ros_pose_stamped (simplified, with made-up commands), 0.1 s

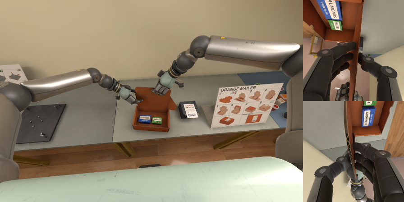R 548 -69 277, 9 49 -87, -99 16 -1, 0, tips 0 -9 145, 23 6 147, 0 6 147, -23 7 146. L 566 37 176, -12 -76 -64, 99 -15 0, 2, tips 0 13 142, 23 -3 145, 0 -7 144, -23 -15 144. Base. Head -5 54. Camera 129 -6 762, 58 -5 -81, -8 -100 0
right_pose: {position: {x: 0.5480, y: -0.0685, z: 0.2771}, orientation: {x: -0.625, y: 0.736, z: 0.166, w: 0.200}}
right_gripper: {position: 0.0000}
right_thumb: {thumb_x: 0.0000, thumb_y: -0.0094, thumb_z: 0.1446}
right_index: {index_x: 0.0230, index_y: 0.0060, index_z: 0.1469}
right_middle: {middle_x: 0.0000, middle_y: 0.0063, middle_z: 0.1473}
right_ring: {ring_x: -0.0230, ring_y: 0.0071, ring_z: 0.1458}
left_pose: {position: {x: 0.5657, y: 0.0367, z: 0.1757}, orientation: {x: 0.686, y: 0.592, z: -0.322, w: 0.274}}
left_gripper: {position: 0.0024}
left_thumb: {thumb_x: 0.0000, thumb_y: 0.0131, thumb_z: 0.1417}
left_index: {index_x: 0.0230, index_y: -0.0031, index_z: 0.1454}
left_middle: {middle_x: 0.0000, middle_y: -0.0070, middle_z: 0.1443}
left_ring: {ring_x: -0.0230, ring_y: -0.0146, ring_z: 0.1436}
base: {forward: 0.0000, left: 0.0000, turn_left: 0.000}
head: {pan: -0.080, tilt: 0.948}

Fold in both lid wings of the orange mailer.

right_pose: {position: {x: 0.5485, y: -0.0688, z: 0.2770}, orientation: {x: -0.625, y: 0.737, z: 0.165, w: 0.200}}
right_gripper: {position: 0.0007}
right_thumb: {thumb_x: 0.0000, thumb_y: -0.0112, thumb_z: 0.1447}
right_index: {index_x: 0.0230, index_y: 0.0064, index_z: 0.1467}
right_middle: {middle_x: 0.0000, middle_y: 0.0078, middle_z: 0.1473}
right_ring: {ring_x: -0.0230, ring_y: 0.0087, ring_z: 0.1459}
left_pose: {position: {x: 0.5653, y: 0.0366, z: 0.1760}, orientation: {x: 0.688, y: 0.590, z: -0.321, w: 0.275}}
left_gripper: {position: 0.0000}
left_thumb: {thumb_x: 0.0000, thumb_y: -0.0050, thumb_z: 0.1339}
left_index: {index_x: 0.0230, index_y: 0.0166, index_z: 0.1365}
left_middle: {middle_x: 0.0000, middle_y: 0.0022, middle_z: 0.1417}
left_ring: {ring_x: -0.0230, ring_y: -0.0107, ring_z: 0.1428}
